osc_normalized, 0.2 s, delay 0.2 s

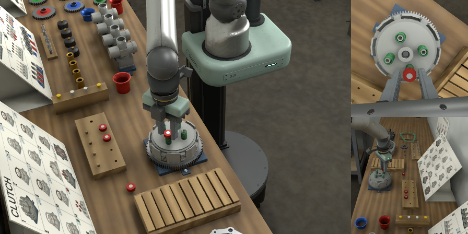R 395 -337 108, 0 0 -100, 80 59 -1, 30. Base. Camera 1284 -608 1024, -69 23 -68, 36 93 -5

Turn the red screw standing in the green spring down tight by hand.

[0.003, 0.000, 0.001, -0.005, 0.004, 0.062, 1.00, 0.000, 0.000, 0.000]
